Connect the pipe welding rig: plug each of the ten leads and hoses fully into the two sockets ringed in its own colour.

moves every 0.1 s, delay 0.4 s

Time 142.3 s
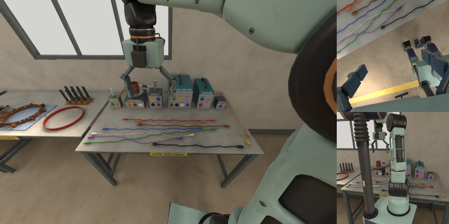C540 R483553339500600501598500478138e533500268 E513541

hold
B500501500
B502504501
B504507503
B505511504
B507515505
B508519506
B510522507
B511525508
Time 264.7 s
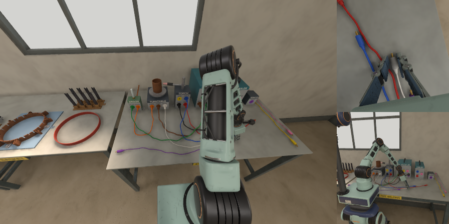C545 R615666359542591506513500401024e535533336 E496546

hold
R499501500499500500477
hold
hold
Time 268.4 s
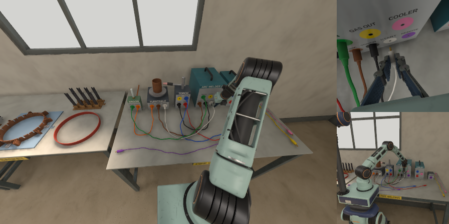C545 R594654425497591542600500506014e564538331 E496546

R500500501
R502499504
R503499506
R502500507
R501500508
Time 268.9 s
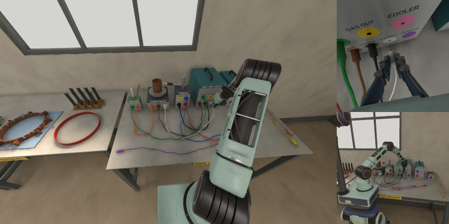C545 R594656425497591542600500507014e565540332 E496546

R500500507
R499500507
R499500507
R499499508
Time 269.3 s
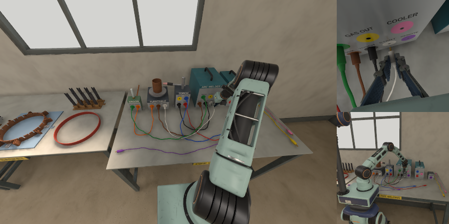C545 R594655427497591542600500507014e565542334 E496546

R498499511502499500500
R498498512504500500500
R497497514505500500500
R496496517
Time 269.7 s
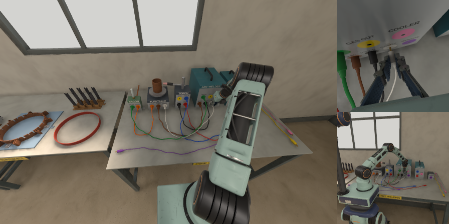C545 R594655430497591542600500507014e564544336 E496546

R496495519505500500500
R496495517
R496495517
hold
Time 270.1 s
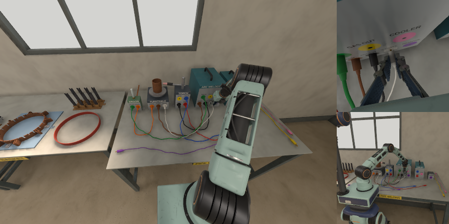C545 R594655432497590543600500507014e565544336 E496546

hold
R498498508503500500500
R500501501500500500512
R500501500499500500500
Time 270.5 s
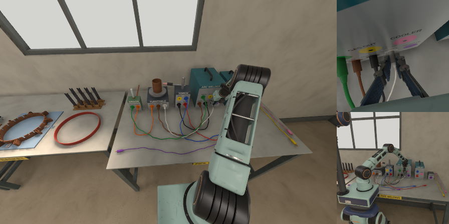C545 R594655433497590543600500507014e564545337 E496546

hold
hold
R500499499
R500494497501499500500
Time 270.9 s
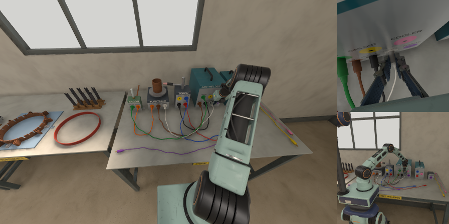C545 R594655432497591542600500507014e564545336 E496546

R499488493
R495476485500497500500
R489465478500493500500
R483456470500490500500
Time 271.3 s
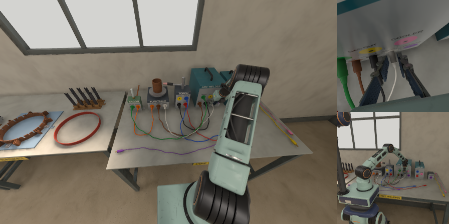C545 R594655432497591542600500507026e564544335 E496546

R477456465499488500500
R468465464499485501500
R459477466499484501500
R450492468499484501500
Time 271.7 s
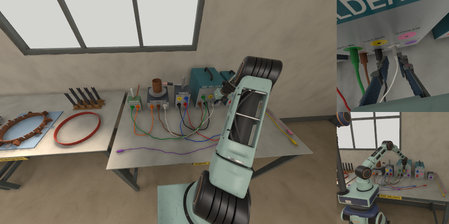C545 R591643425494590543599500514026e563531326 E496546

R443503470499483500500
R439508470499483500500
R439509471499483501500
R439509470499483501500
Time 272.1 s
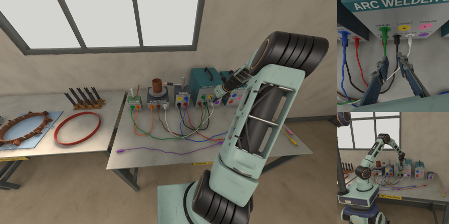C545 R576630410486590540594499534026e559517313 E496546

R439509470500483501500
R439509471500483501500
R440509471499484500500
R441509471499484500500
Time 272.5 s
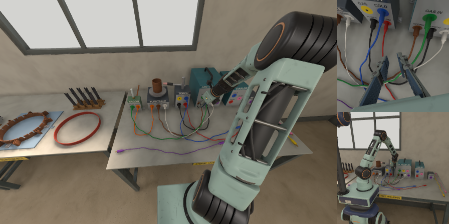C545 R550633397476591535583500557026e554512307 E496546

R440508470500483501500e486497502
R440508471500483501500e486499504
R439509470499483501500
R441509471499484500500
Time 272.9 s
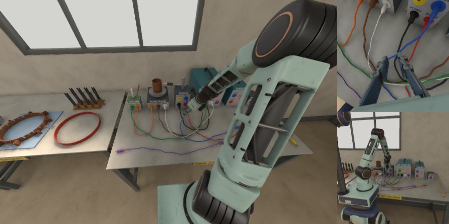C545 R527637386470591529569499573026e550510305 E496546

R441509471500484500500
R440509470500484501500
R441509471500484501500
R441508471499484500500
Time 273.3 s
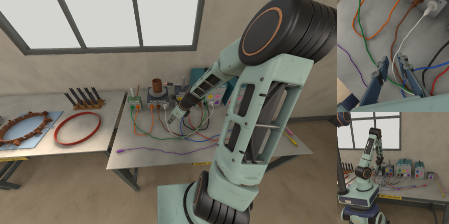C545 R501641373463591520548500588026e544509307 E496546

R440508471500483500500
R440509471500483501500
R442509471500484501500
R445508473500485501500
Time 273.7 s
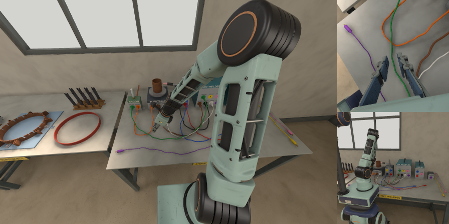C545 R471645359459591510523500597026e532512313 E496546

R448507474500486500500
R456506479500489500500
R463505482500491501500e473509501
R475504487500493501500
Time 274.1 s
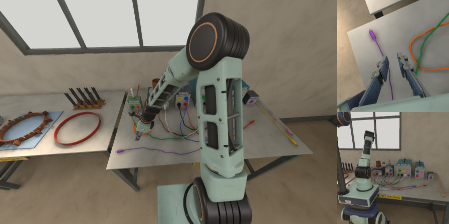C545 R449649348458591500501500600026e521515317 E496546

R485502493500496501500
R493501497
hold
R500499500500500500500
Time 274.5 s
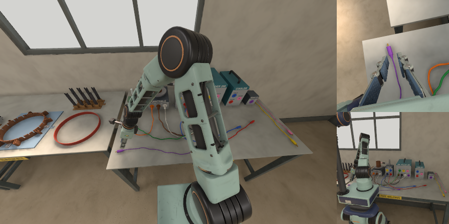C545 R427652337459591492482500598026e505520318 E496546

hold
R500500501
hold
hold
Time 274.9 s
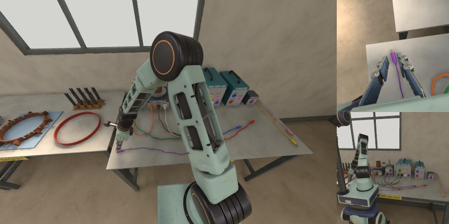C545 R424652336459591491479500598026e504521319 E496546

R499505499
R499512499500499500500
R499521498
R499526498500499500500
R499524498
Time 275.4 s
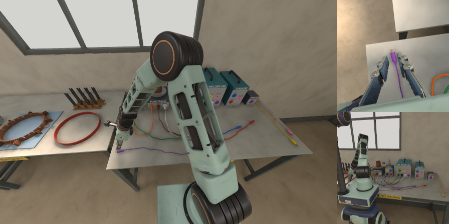C545 R424652336459591491479500598026e504521319 E496546

R500518500
R501511500
R500506500
hold
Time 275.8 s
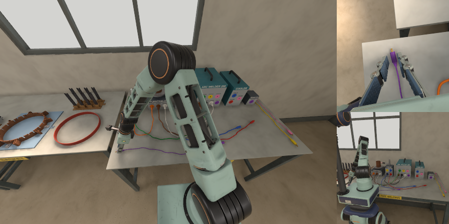C545 R424663335459591490478500598026e501528325 E496546

hold
hold
R500501500500500500474
hold
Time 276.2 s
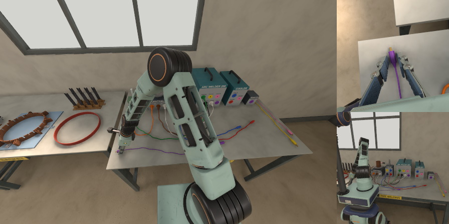C545 R424666336459591491478500598026e500530327 E496546

R500501499
hold
hold
hold
hold
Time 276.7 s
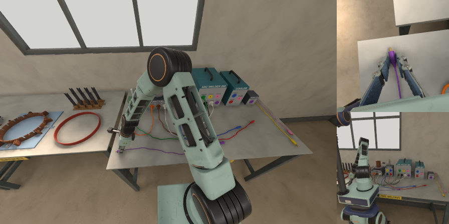C545 R424666336459591491478500598017e500530326 E496546

hold
hold
hold
R502496501
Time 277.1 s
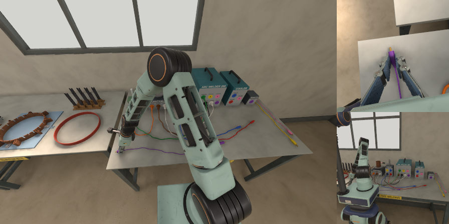C545 R424666335459591491478500598014e500530326 E496546

R506491502500502500500
R517484505500506500500
R530478508500511500500
R544477511500515500500
R554479515500518500500
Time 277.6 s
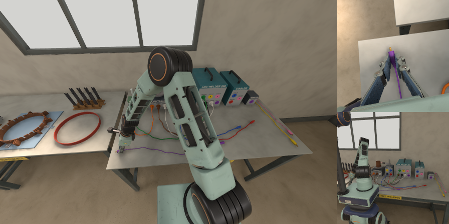C545 R425664336459591491479500598014e502529326 E496546

R557483515499518500500
R556487515499516500500
R554490514500514500500
R554491514500514499500
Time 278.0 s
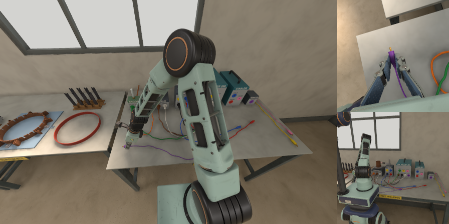C545 R439656339458591499496499600014e511521321 E496546

R552491514499513499500
R552491514499513500500
R553491514500513500500
R553492514500514500500
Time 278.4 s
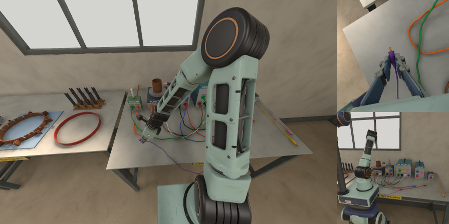C545 R467650346459590510523500597014e534512313 E496546

R553492515500514499500e518492477
R552492514500513499500e513492477
R554491514500513499500e512493477
R553491514500513500500e510495480
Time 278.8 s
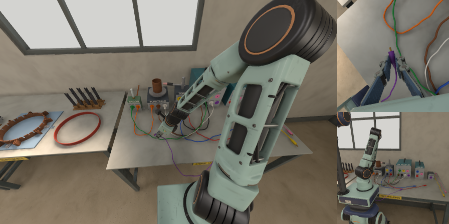C545 R487646352461590517540500592014e545509307 E496546

R553491515500514500500e508495482
R553491514500514499500
R553491514500513499500
R554491515500513499500
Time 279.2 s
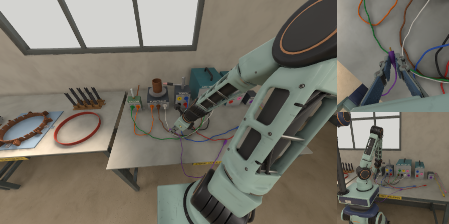C545 R510642358465591524557500582014e553507297 E496546

R554492514500514500500
R553492514500514500500
R554491514500514499500
R553491514500513499500
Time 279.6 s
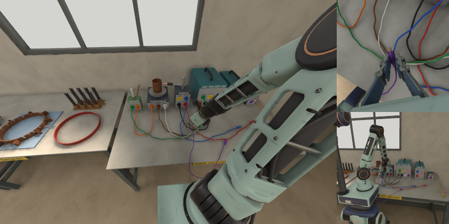C545 R534638364471591530572500569014e557505290 E496546

R553491514500513499500
R552492515500513499500
R550493521500513500500
R547494528500513500500
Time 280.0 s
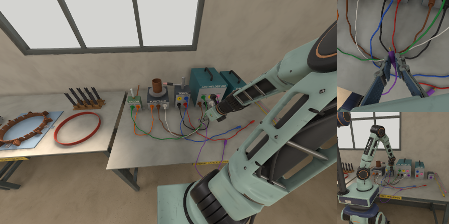C545 R560634370478591536586501550014e561506288 E496546

R543497539500512499500
R537499549500511499500
R534500556501510499500
R533500559501510499500
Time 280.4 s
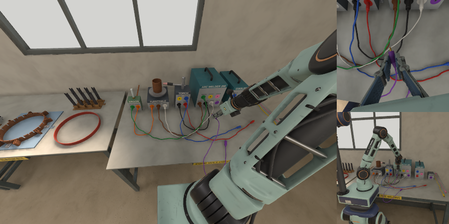C545 R580631378484591539594501535014e564508290 E496546

R529503555501509499500
R525507551501508499500
R519515541501507499500
R511524530501505499500
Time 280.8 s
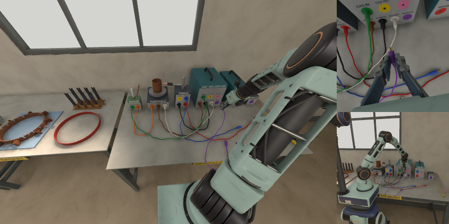C545 R596630399491591540598501520014e570516303 E496546

R504532521
R500535514
R499536511501501500500
R498532509
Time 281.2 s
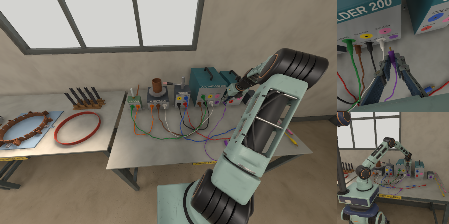C545 R606635418496591541600501509014e573530319 E496546

R499522506
R499514504
R500506502
hold
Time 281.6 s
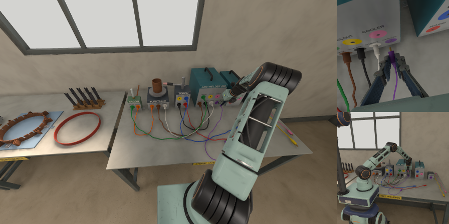C545 R607650425497591542600500507014e575541327 E496546

hold
hold
hold
R502500504
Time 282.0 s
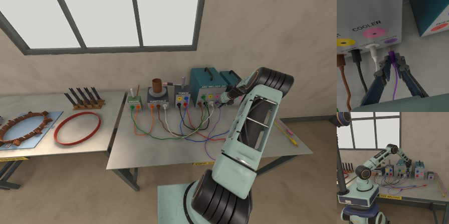C545 R606655426497591542600500507014e576546330 E496546

R504500507500501500500
R503501508
R500500507
R499500507
R499500507
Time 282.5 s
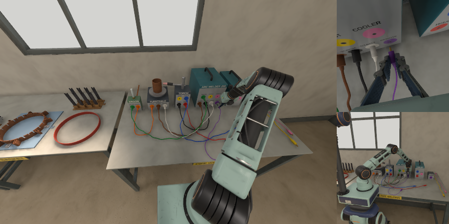C545 R607655427497591542600500507014e576546330 E496546

R499500507
R499499508
R499499511502500500500
R498498513503500500500
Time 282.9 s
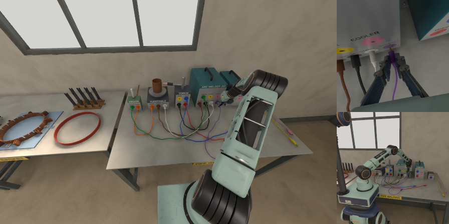C545 R608655430497591542600500506014e576549332 E496546

R497497515504500499500
R496496518505500499500
R496496518506500500500
R496496517
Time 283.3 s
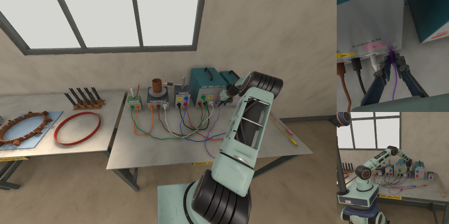C545 R607655432497591542600501506014e575551334 E496546

R496496518
hold
hold
R498498509502500500500
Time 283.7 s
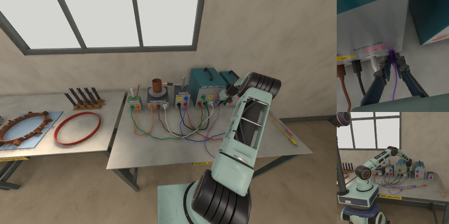C545 R607655434497590543600500506014e575552335 E496546

R500500502500500500512
R500501500500500500500
hold
hold
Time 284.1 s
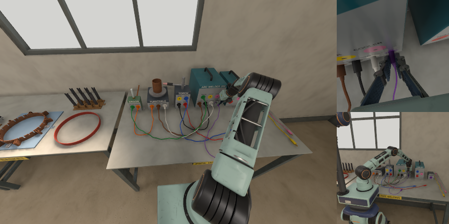C545 R607655434497590543600500506014e575552335 E496546

R500499499
R500495498
R501490495
R501480489
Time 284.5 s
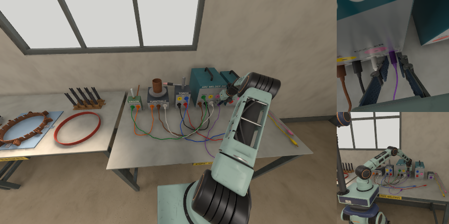C545 R607655433497591541600500506026e575552334 E496546

R501472482
R502462475
R502457470
R502458470
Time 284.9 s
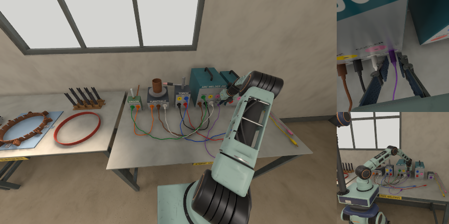C545 R607653432497591542600500506026e575549333 E496546

R502465474
R502475481
R501484488
R500493494
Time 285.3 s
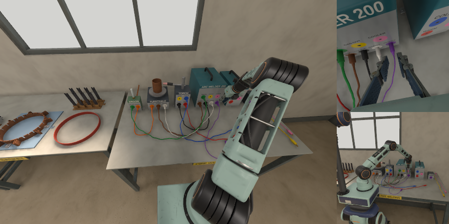C545 R608636421498590543600500506026e573531320 E496546

hold
hold
hold
hold
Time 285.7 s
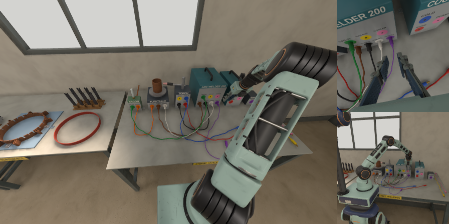C545 R609626413498591542600500506026e571525314 E496546

B500498500
B500495500
B500492500
B500489500
